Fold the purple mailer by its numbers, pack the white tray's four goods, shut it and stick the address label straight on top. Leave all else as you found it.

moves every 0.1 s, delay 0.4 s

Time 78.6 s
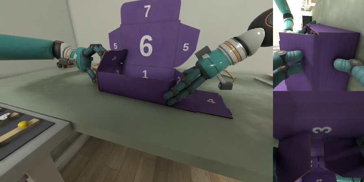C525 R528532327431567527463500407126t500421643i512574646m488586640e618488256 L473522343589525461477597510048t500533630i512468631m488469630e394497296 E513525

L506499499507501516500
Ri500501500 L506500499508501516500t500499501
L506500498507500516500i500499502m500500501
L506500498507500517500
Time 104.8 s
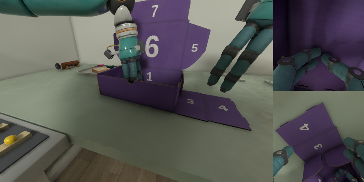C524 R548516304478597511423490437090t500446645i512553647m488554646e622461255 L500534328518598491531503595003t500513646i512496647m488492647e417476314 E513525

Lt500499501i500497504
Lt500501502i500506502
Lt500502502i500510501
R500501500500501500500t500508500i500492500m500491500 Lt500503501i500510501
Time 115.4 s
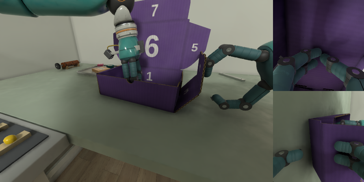C525 R538522307421548539457412520049t500466631i512533632m488533632e634477229 L500533329519598491531503595000t500511646i512497646m488492647e417476314 E513525

R493500504
hold
Rt500499500
hold
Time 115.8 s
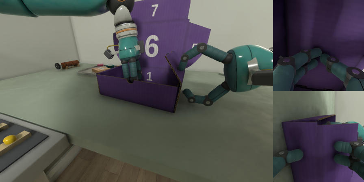C525 R527520312415533541470406513049t500466631i512533632m488533632e628491235 L500533329519598491531503595000t500511646i512497646m488492647e417476314 E513525

R498501501
R498501501499499497500
R497500502497499494500e502475515
R496500502495500490500
R496500502493500486500m500499500
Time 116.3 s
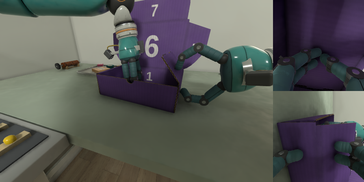C525 R526520313415531543472405513050t500466631i512533632m488533632e628493236 L500533329519598491531503595000t500511646i512497646m488492647e417476314 E513525

R495499503492500484500t500500501
R495499504492500484500
R495500504492500483500
R496500504491500483500t500502500i500501501
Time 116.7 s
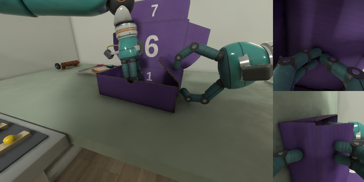C524 R525520313418539541464408516050t500466630i512533632m488533632e628483241 L500533329518598491531503595000t500511646i512497646m488492647e417476314 E513525

R496501504491500483500
R497503503492500482500t500503500m500501501
R497504503492501482500
R498505503492501483500t500502499e476484527
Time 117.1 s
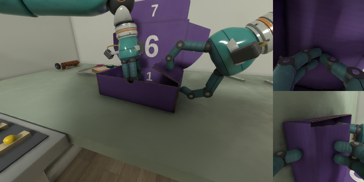C524 R523520314429562535444421526051t500464631i512533632m488532632e624471252 L500533329518598491531503595000t500511646i512497646m488492647e417476314 E513525

R498505503492500483500t500502499
R498505503491500482500
R499506502491500483500m500501500
R499506501492500483500
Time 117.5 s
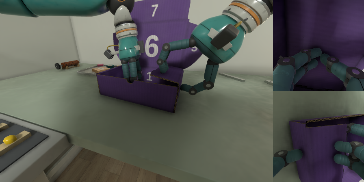C524 R522521315448581526427442535050t500466632i512533632m488533632e617465263 L500533329519598491531503595000t500511646i512497646m488492647e417476314 E513525

R500507501492500483500
R500507501492500483500t500499500
R500506501494501486500i500500499
R499505501496501489500m500499500
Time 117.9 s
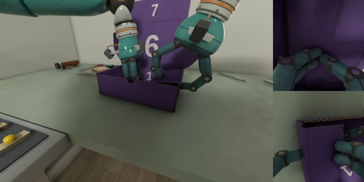C525 R521523315469594515415466541049t500467631i512533632m488533632e606460274 L500533329519598491531503595000t500511646i512497646m488492647e417476314 E513525

R500504501497500493500
R500502502498500496500
hold
hold
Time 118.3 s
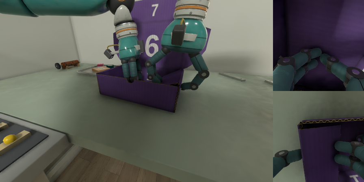C525 R522526315492600504410491544050t500467631i512533632m488534632e593457282 L500533329519598491531503595000t500511646i512497646m488492647e417476314 E513525

hold
hold
Rt500505499i500494499
R501502500
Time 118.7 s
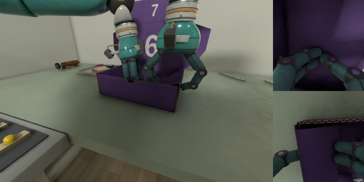C525 R521526315500600501410499544050t500466631i512533631m488533632e589456284 L500533329519598491531503595000t500511646i512497646m488492647e417476314 E513525

Rt500499500i500499500
R500501501t500502500i500499500m500497499
R500501501
Rt500503499i500498499m500497498
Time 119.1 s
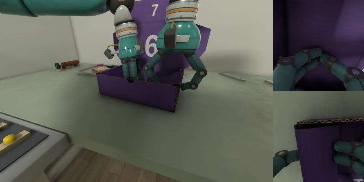C525 R522527315500600501410499544048t500468630i512532631m488533632e589456284 L500533329519598491531503595000t500511646i512497646m488492647e417476314 E513525

hold
R501501500t500502498i500497499m500498499
R501502500t500504498i500496499m500496499
R501502500
R501501500t500504499i500496500m500497500
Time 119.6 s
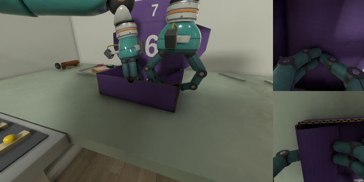C525 R522527315500600501410499544045t500469630i512531631m488531631e589456284 L500533329519598491531503595000t500511646i512497646m488492647e417476314 E513525

R501501501t500504499m500497500
R501501501t500504499i500496500
R502501500t500505499i500496499m500497499
R502502500t500505499i500495499m500496499
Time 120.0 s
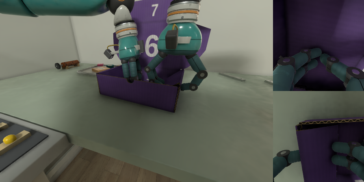C525 R522527315500600501410499544041t500470629i512529630m488528630e590457283 L500533329519598491531503595000t500511646i512497646m488492647e417476314 E513525

R502502500t500505499i500495499m500496499
R501502500t500505499i500495499m500496500
R501502500t500506498i500495498m500496499
R502502500t500506499i500494498m500496499
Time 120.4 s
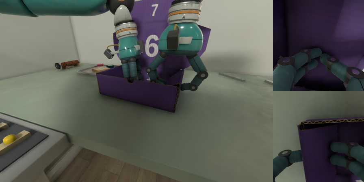C525 R523527314499600501410499544036t500473629i512526630m488526630e590457283 L500533329519598491531503595000t500511646i512497646m488492647e417476314 E513525

R502502500t500506499m500495499
Rt500506499i500494499m500495499
R501502501t500506499i500494499m500494499
Rt500506499i500494499m500494499
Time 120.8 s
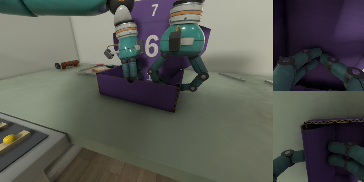C525 R523528314500600501410499544028t500477628i512522629m488522629e591457283 L500533329519598491531503595000t500511646i512497646m488492647e417476314 E513525

Rt500507498i500494498m500494498
Rt500508498i500494499m500494498
Rt500508498i500494499m500494498
Rt500509497i500494498m500494498
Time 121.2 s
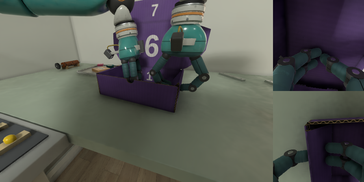C524 R524528314500600501410499544019t500481627i512518629m488518628e591457283 L500533329519598491531503595000t500511646i512497646m488492647e417476314 E513525

Rt500510496i500492497m500493497
Rt500511496m500492497
Ri500491496
Rt500512495m500492496
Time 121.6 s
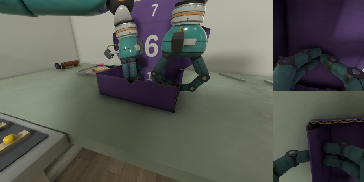C524 R525528314500600501410499544015t500483628i512515629m488515628e592457283 L500533329519598491531502595000t500511646i512497646m488492647e417476314 E513525

Ri500491495m500491495
hold
R500503501501500499500 L500502500
R502503500504500498500t500513494i500490494m500490494e501495499 L500494500
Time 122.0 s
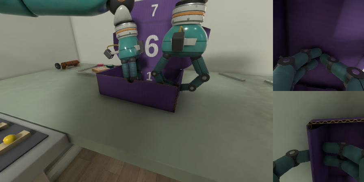C524 R525528314500600501410499544014t500483628i512514630m488514629e592457283 L500533329519598491531502595000t500511646i512497646m488492647e417476314 E513525

R503505500508499497500 L500482501t500496498i500494500
R504507499511500495500t500514494i500488494m500488494 L500469501t500495498i500497498
R504510499513500493500 L501464501i500500498
R503512500514500492500 L503463502i500501500
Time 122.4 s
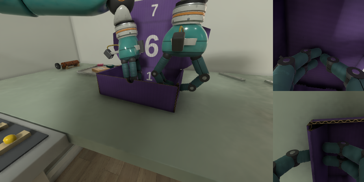C525 R525528313500600502410499544013t500484628i512514630m488514629e592457282 L500533329518598491531503595001t500512647i512497646m488492647e417476314 E513525

R502513500514500492500t500512495i500487495m500488493 L511466504501503498500
R502514501514500492500t500513495m500488493 L521470506503507496500
R502514501512500493500t500514492i500488496m500489495 L525478506503508495500
R502513501509500495500e489504505 L522485506502507496500
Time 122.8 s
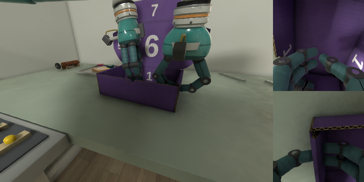C524 R526529313507598517410498544009t500487627i512514628m488513629e592454282 L500522329519598491531503595001t500510646i512491646m488492647e417470315 E513525

R501513501506500497500 L516491504502505497500
L509496503
R501512501501500499500 L504500503501501499500
hold
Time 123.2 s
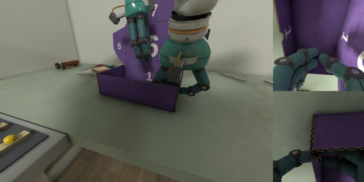C524 R526530314517591537410499543005t500488626i512510626m488510627e587454284 L507508331523597492539498592000t500509645i512492647m488492647e423465317 E513525

hold
hold
hold
hold
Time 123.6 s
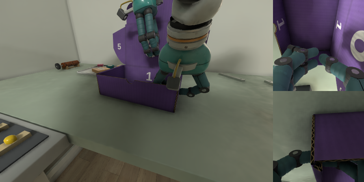C524 R526531314519588544410498543005t500488625i512510627m488510627e585454285 L512506332525597493543495590000t500509645i512492647m488492647e427465317 E513525

L500501502
L500501503
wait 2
L509503497500500502500
Rt500510496i500492498m500493498 L519505493501500503500e520496503
Rt500507498i500495499m500495499 L529508490502500505500e530495503
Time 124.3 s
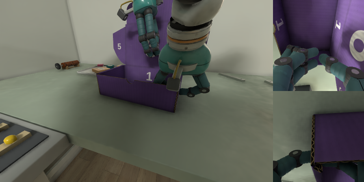C524 R526531314520588544410498543005t500488625i512510627m488510627e585454285 L512506332526596494543494590000t500509645i512492647m488492647e427465317 E513525

Rt500505499i500497500m500497500 L534510488503499506500
Rt500503500i500498500m500498500 L533513488503499505500
R500506501t500502501i500499501m500499501 L527515490502500504500
Rm500500501 L515514494501500503500
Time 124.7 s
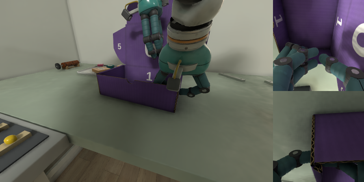C524 R526531314520588544410499543005t500488625i512510627m488510627e585454285 L516507330523597494543495590000t500509645i512492647m488492647e431464318 E513525

Rt500501501i500500501 L504511499
Rt500502501i500498501m500499501 L500506501
R500503501
Ri500498500 L500501500
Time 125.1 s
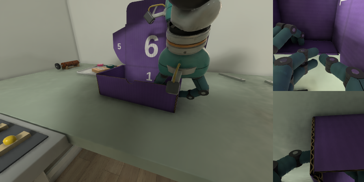C525 R526533314520588543410499543005t500488626i512510628m488510628e585455285 L530512325515599498543495590000t500509645i512492647m488492647e447464318 E513525

hold
hold
Ri500499500
hold
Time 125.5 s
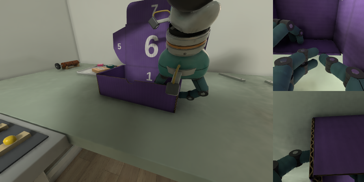C525 R526533314520588543410499543006t500488627i512511629m488511629e584455285 L531515324514599499543495590000t500509645i512492647m488492647e449466318 E513525

L500500500
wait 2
L500501500
hold
L500502500
L500505500
L500507500
L500507501
L500508500
L500510500t500501501
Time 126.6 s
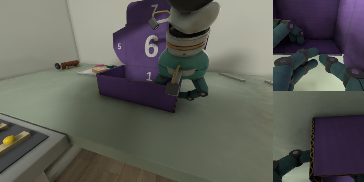C525 R526533314520588543410499543006t500488627i512511629m488511629e584455285 L531515324514599499543495590000t500509645i512492647m488492647e449466318 E513525

L500513499t500503502
L500515499t500504503
L499516498t500507505
L499516498t500509506
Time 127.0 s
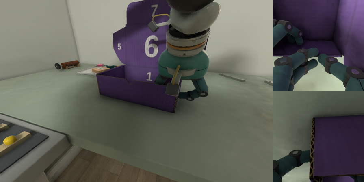C525 R526533314520588543410499543006t500488627i512511629m488511629e585455285 L531517325515599499543494590000t500508644i512492647m488492647e448467318 E513525

L499517498t500512507
Rt500501500 Lt500514506
Lt500515506
Rt500503500i500497499m500497499 Lt500517505
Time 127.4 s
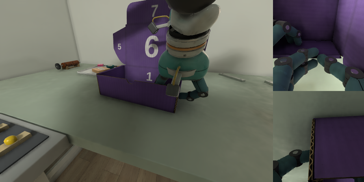C524 R527534314520588543410499543006t500488627i512511630m488511630e585455285 L531518325516599500543493590000t500506644i512492647m488492647e448467318 E513525

Lt500517504
Rt500501500i500499500m500499500 L500515499
Rt500500499i500501500m500501500 L500511500t500516504
R500501502t500498500i500502500m500502500 L500507500t500514505
Rt500497500i500503500m500503500 L500502501t500512505
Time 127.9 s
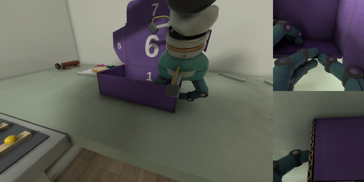C524 R527534314520588543410499543006t500488628i512511630m488511630e585456286 L531518325516599500543493590000t500508645i512492647m488492647e448468318 E513525

Rt500496500i500504500m500505500 L500494501t500509505
Rt500492500i500509500m500509500 L499482502499500500500t500503504
Rt500485502i500517500m500516500 L489476502499500497500t500494499e485486501
Ri500514500 L470480504497500495500t500491497
